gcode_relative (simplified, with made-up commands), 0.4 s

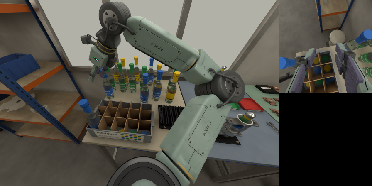R 580 241 285, 11 56 -82, 98 -21 0, 46. Base. Head 6 42. Camera 239 9 507, 74 8 -67, 11 -99 0

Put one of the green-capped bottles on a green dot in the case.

G91 G1 X94.6 Y-13.7 Z-0.2 A0.1 B0.1 C-9.3 S45.6
